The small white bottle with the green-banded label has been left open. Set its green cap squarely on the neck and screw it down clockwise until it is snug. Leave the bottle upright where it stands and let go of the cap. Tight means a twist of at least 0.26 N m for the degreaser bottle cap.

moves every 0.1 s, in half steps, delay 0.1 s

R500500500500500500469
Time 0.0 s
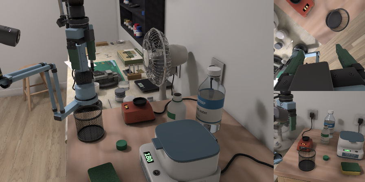C526 R449569452500600500463500407094

R506502493500496498500
R517506479499492496500
R531514459496482491500
R547520440495474485500
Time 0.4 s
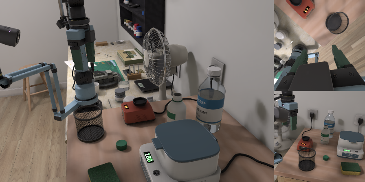C526 R451570450502600499467500406065

R556526426496468481500
R559530422496466481500
R557534424496466481500
R557538424498466479500
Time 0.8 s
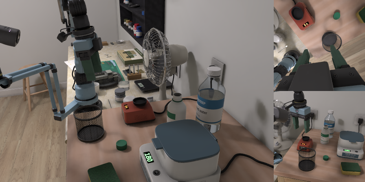C526 R463576433516599499492500400063

R554542428500466480500
R554546429500466480500
R553554431502466480500
R548560435503466478500
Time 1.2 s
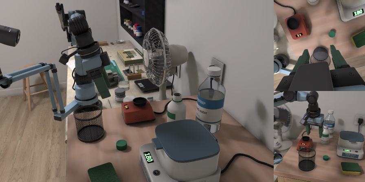C526 R472584421528596504512500401063

R543570442504468480500
R537576451506468481500
R529582461506468483500
R518582473506470483500
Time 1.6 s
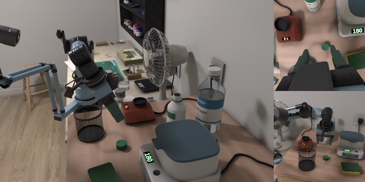C526 R481601409540590517538500407063

R509570486505476487500
R503548495504484491500
R500526498503492496500
hold
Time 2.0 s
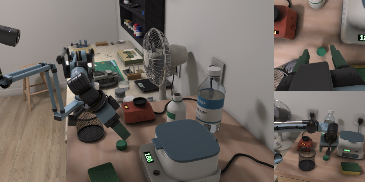C526 R483612407544587525549500413063

R500502500500500500500
R500500500
hold
R500500500500500500493
R500508498
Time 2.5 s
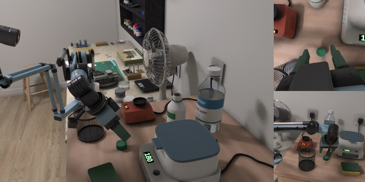C526 R483612407544587525549500413063

R500518498
R502530498
R502538500
R500542500
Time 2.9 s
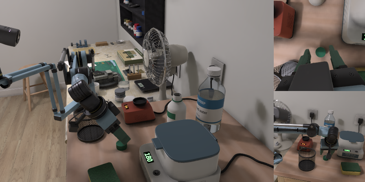C526 R483617406544587525549500413056

R500538500
R500528498
R500516500
R500506500
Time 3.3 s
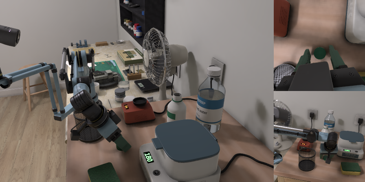C526 R483623406544586525549500413056

R500502500
R500500500500500500460
R500500500500500500460
R500500500500500500460
hold
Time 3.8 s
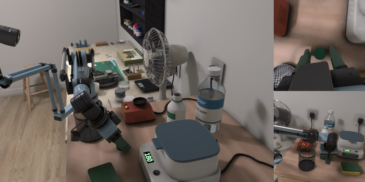C526 R483623406544587525549500413056

R500500500500500500460
R500500500500500500465
hold
hold
R500482500500502500500
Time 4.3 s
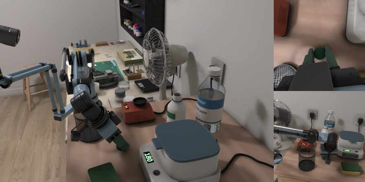C526 R483623406544587525549500413034

R502462500500506500500
R506432501500512500500
R513410505500516500500
R523400509500518500500
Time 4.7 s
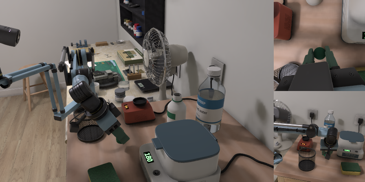C526 R484611407545587522543500410034

R532402513500518500500
R545408520498518500500
R556416526496518497500
R571430531495518497500
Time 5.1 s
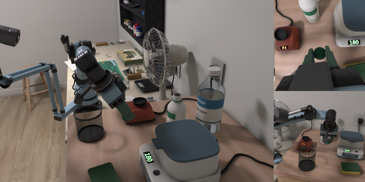C526 R491595409547587516533499406034

R580442535495518497500
R588458539496518497500
R591470542499518496500
R595482542501518496500
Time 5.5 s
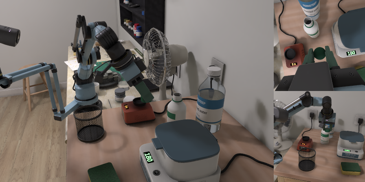C526 R507584417550587507521496402034

R595492542502518498500
R589502541502518498500
R580506537502516498500
R558506526502510498500
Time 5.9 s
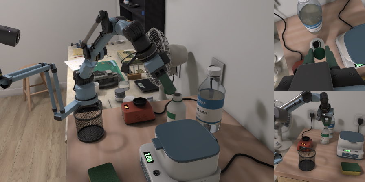C526 R527583426552586501507497400034

R538504516502506500500
R517502506
hold
R500500500
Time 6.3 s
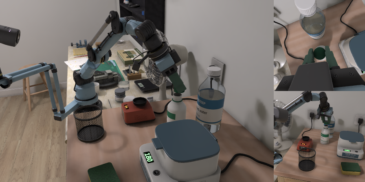C526 R532584428551586500504498400034

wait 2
R496502499
R495504497
R493508496502502502500
R493508496
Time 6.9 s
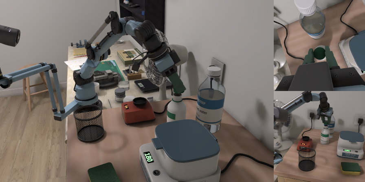C526 R532584428551586501504498400034

R494510499504500503500
R498510500
R500512500
R500514500
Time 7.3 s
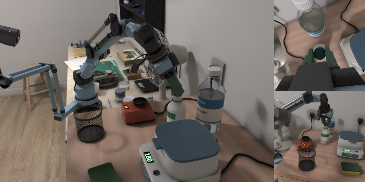C526 R531586427550587502504500400034

R500514500
R500512500
R500510500
R500512500
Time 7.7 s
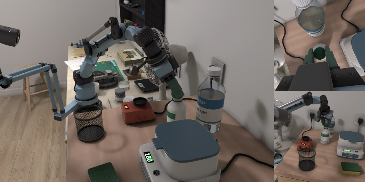C526 R531589427550587502504500400034

R500512500
R500500500
hold
hold
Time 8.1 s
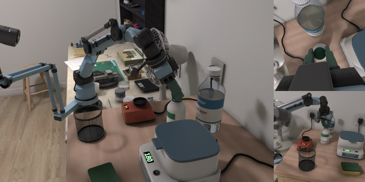C526 R531590427550587502504500400034

hold
hold
hold
R502504500500508500500
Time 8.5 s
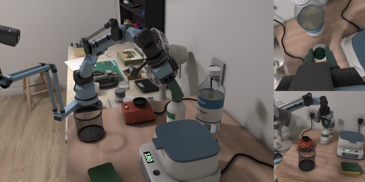C526 R531590427550587502504500400034

R502508498500520500500
R503510496500540500500
R503512496500556500500
R503512495500568500500
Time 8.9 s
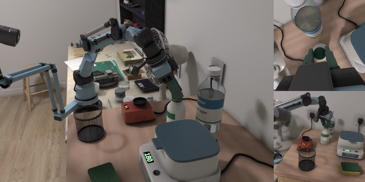C526 R531590427550587495491500400034

R503512495500572500500
R501512494502574500500
R501512494502574500500
R501512496500574500500
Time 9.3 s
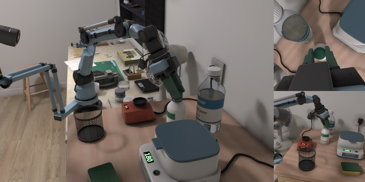C526 R530590426540587470440500420034

R501512496500574500500
R499512496500574500500
R499512496502574500500
R499512496502574498500
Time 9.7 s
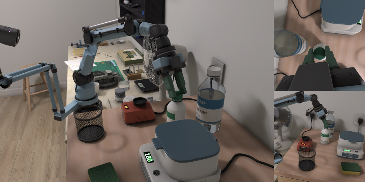C526 R530590426520586454409500459034

R498510498500572498500
R498506500500556500500
R498504500500538500522
R500502500
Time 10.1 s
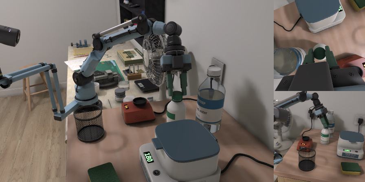C526 R529590426499586450400500501034

R500502500500508498500
hold
R500502500500500500500
hold
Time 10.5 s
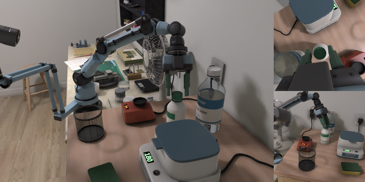C526 R529590426497586450400500506056

R500500500500498500500
R500498500500488500500
R502498498500474500500
R504498499500448500500
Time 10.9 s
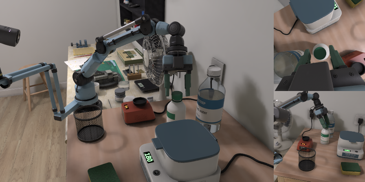C526 R529590426499586450400500503056

R504500501500428500500
R504500501500416500500
R504500503500412500500
R504500503500410500500
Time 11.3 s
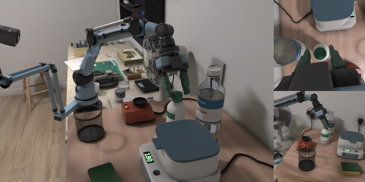C526 R530590426520587454408500460056

R504502503500410500500
R504502503500410500500
R503500505500412500500
R503500507498414500500
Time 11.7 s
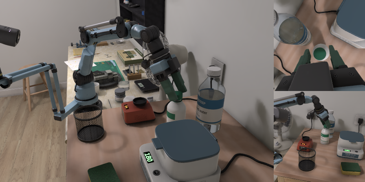C526 R531590426545587478455500411056

R503500507498420500500
R501502504500436500500
R500502502500460500460
R500502500500480500460
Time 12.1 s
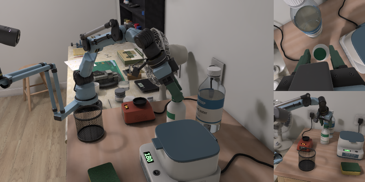C526 R531590427550586501502500400056

R500500500500492500460
R500500500500498500460
R500500500498500500463
hold
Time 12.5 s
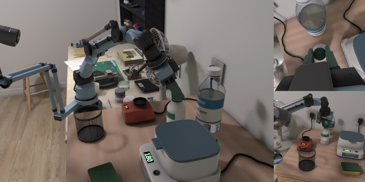C526 R531590427550586504508500400034

hold
hold
R500504498500510502500
R501508496500522502500
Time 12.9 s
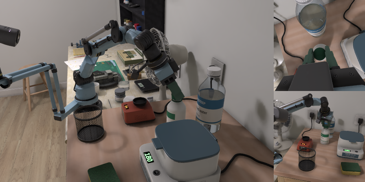C526 R531590427550586504508500400034

R501510496500542502500
R501512494500558502500
R501512494500568502500
R499512494500572502500
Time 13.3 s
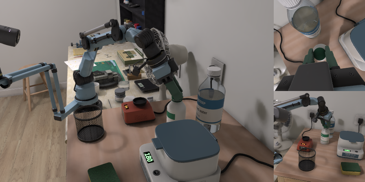C526 R531591427549586488477500403034

R499512494500574502500
R499512494502574502500
R499512494502574502500
R497512495502574502500
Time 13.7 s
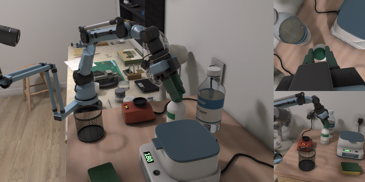C526 R531591426539587469438500422034

R497512495500574502500
R497512495502576502500
R496510497502574502500
R496508497500572500500
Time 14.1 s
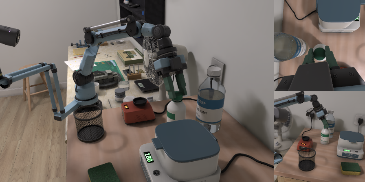C526 R530591425519587454408500461034

R496506499500558500500
R496502499500538500522
R498502500500520500500
hold
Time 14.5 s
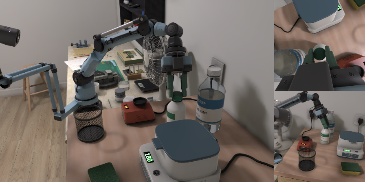C526 R529591425499586450400500501034

hold
hold
hold
R500500502500498500500
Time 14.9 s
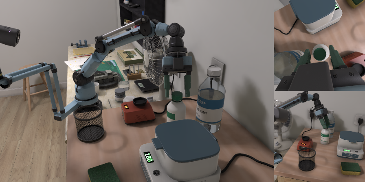C526 R529591425498586450400500503056

R500498500500488500500
R502498500500474500500
R504498501502450500500
R504500501502428500500
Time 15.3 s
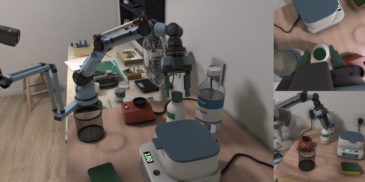C526 R529591425502586450400500495056

R504500501500416500500
R504500503500412500500
R505500503500414500500
R504500503500414500500
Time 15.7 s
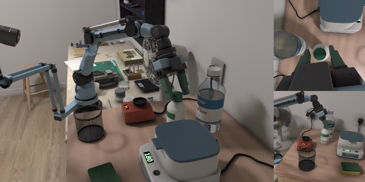C526 R530591426530587461421500439056

R503500505500414500500
R503498505500412500500
R503498505500414500500
R501500504500420500500
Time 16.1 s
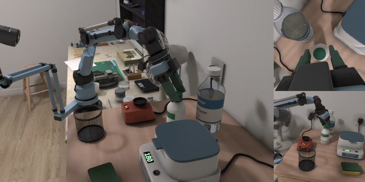C526 R531591426547587485469500405056

R501500504500440500500
R499500504500460500460
R500500502500480500460
R500502500500494500460
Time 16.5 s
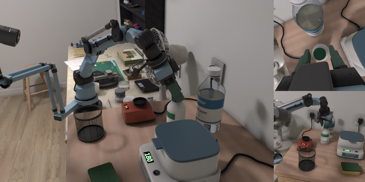C526 R531591427549587503506500400056

hold
R500500500500500500460
R500500500500500500461
hold
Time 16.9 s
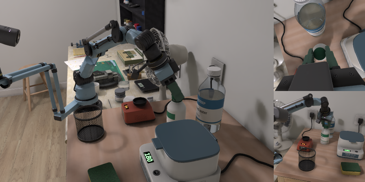C526 R531591427549587504507500400035

hold
hold
hold
R502504500500506500500
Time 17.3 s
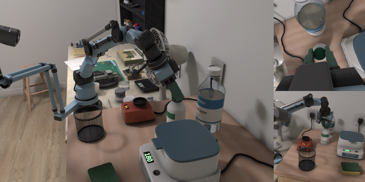C526 R531591427549587504507500400034

R502508498500516500500
R503512496500534500500
R503514495500550500500
R503516495500562500500
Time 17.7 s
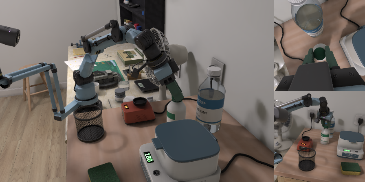C526 R531591427550587498496500400034

R503516495500566500500
R503516495500566500500
R503518495500564500500
R501518494500564500500
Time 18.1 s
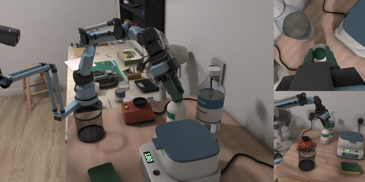C526 R531591426544587477454500411034

R501520494500566500500
R502522492500564500500
R502522492502564500500
R502524492502562500500
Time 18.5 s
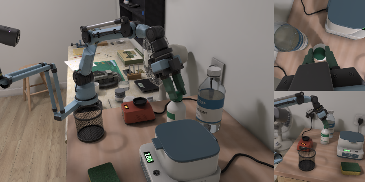C526 R530591426530587460421500439034

R502528492500558500500
R502530492500548500500
R502532492502538500500
R502532492502530500500
